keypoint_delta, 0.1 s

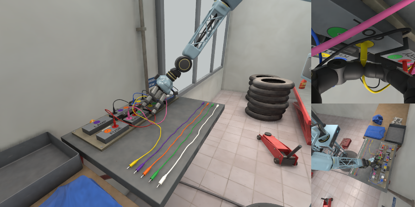R -59 311 776, -71 70 -5, 8 1 -100, 0, tips 0 -11 154, 30 108 170, 0 9 156, -30 95 175. Base. Camera 378, -2 39 92, 100 5 0

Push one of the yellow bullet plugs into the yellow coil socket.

R501509500501500499501500499t500511495i500504497m500479489r500507497
